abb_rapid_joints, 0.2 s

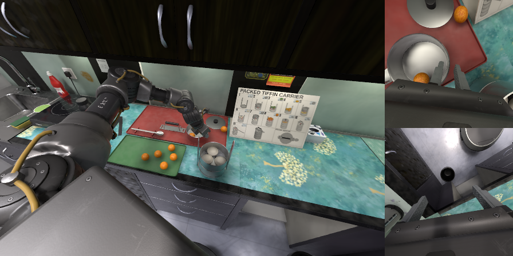R joints -4 132 -6 119 -58 31 128, 355 -523 327, 0 0 -100, 0 100 0, 110. L joints 89 42 -114 94 -42 -15 -63, 626 284 70, 41 -16 -90, -36 -93 0, 26. Torso joints 797. Base. Head 33 44. Camera 120 45 657, 61 39 -70, 54 -84 0
T_ROB_R: MoveAbsJ [-4.4,132.4,-5.7,119.3,-57.6,30.9,128.0], vmax, fine, tool0;
T_ROB_R: g_MoveTo 110.0;
T_ROB_L: MoveAbsJ [89.5,41.7,-114.4,93.9,-42.3,-15.0,-62.7], vmax, fine, tool0;
T_ROB_L: g_MoveTo 25.8;
Set_torso [797.2];
Set_base [0.0,0.0,0.0];
Set_head [32.7,44.0];

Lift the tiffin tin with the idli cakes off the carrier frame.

T_ROB_R: MoveAbsJ [-4.4,132.4,-5.7,119.2,-57.6,30.9,127.9], vmax, fine, tool0;
T_ROB_L: MoveAbsJ [94.3,40.9,-113.1,98.4,-49.5,-12.4,-58.9], vmax, fine, tool0;
